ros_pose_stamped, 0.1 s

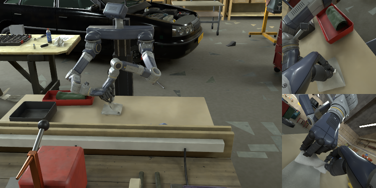R 565 -18 911, 0 58 -82, 0 82 58, 0, tips 17 41 123, 25 54 126, 4 48 123, -10 43 56, -22 42 51. L 468 -19 911, -6 30 -95, -20 93 31, 0, tips 13 -41 124, 24 -44 124, 6 -49 127, -10 -43 56, -22 -42 51. Base. Camera 2213 287 1744, -90 -5 -43, -5 100 -1
right_pose: {position: {x: 0.5646, y: -0.0176, z: 0.9106}, orientation: {x: 0.002, y: 0.953, z: 0.302, w: 0.000}}
right_gripper: {position: 0.0000}
right_thumb: {thumb_x: 0.0173, thumb_y: 0.0414, thumb_z: 0.1235}
right_index: {index_x: 0.0249, index_y: 0.0544, index_z: 0.1257}
right_middle: {middle_x: 0.0039, middle_y: 0.0484, middle_z: 0.1230}
right_ring: {ring_x: -0.0098, ring_y: 0.0427, ring_z: 0.0560}
right_little: {little_x: -0.0219, little_y: 0.0418, little_z: 0.0507}
left_pose: {position: {x: 0.4680, y: -0.0192, z: 0.9109}, orientation: {x: 0.104, y: -0.982, z: -0.155, w: 0.013}}
left_gripper: {position: 0.0000}
left_thumb: {thumb_x: 0.0132, thumb_y: -0.0411, thumb_z: 0.1241}
left_index: {index_x: 0.0240, index_y: -0.0443, index_z: 0.1235}
left_middle: {middle_x: 0.0058, middle_y: -0.0495, middle_z: 0.1273}
left_ring: {ring_x: -0.0100, ring_y: -0.0434, ring_z: 0.0557}
left_little: {little_x: -0.0218, little_y: -0.0418, little_z: 0.0509}
base: {forward: 0.0000, left: 0.0000, turn_left: 0.000}

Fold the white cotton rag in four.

right_pose: {position: {x: 0.5659, y: -0.0220, z: 0.9064}, orientation: {x: 0.003, y: 0.954, z: 0.301, w: 0.001}}
right_thumb: {thumb_x: 0.0183, thumb_y: 0.0638, thumb_z: 0.1127}
right_index: {index_x: 0.0207, index_y: 0.0404, index_z: 0.1197}
right_middle: {middle_x: 0.0048, middle_y: 0.0410, middle_z: 0.1186}
right_ring: {ring_x: -0.0099, ring_y: 0.0429, ring_z: 0.0560}
right_little: {little_x: -0.0215, little_y: 0.0416, little_z: 0.0510}
left_pose: {position: {x: 0.4668, y: -0.0247, z: 0.9069}, orientation: {x: 0.106, y: -0.980, z: -0.170, w: 0.018}}
left_gripper: {position: 0.0003}
left_thumb: {thumb_x: 0.0179, thumb_y: -0.0673, thumb_z: 0.1120}
left_index: {index_x: 0.0196, index_y: -0.0362, index_z: 0.1195}
left_middle: {middle_x: 0.0047, middle_y: -0.0339, middle_z: 0.1177}
left_ring: {ring_x: -0.0104, ring_y: -0.0430, ring_z: 0.0557}
left_little: {little_x: -0.0214, little_y: -0.0418, little_z: 0.0509}
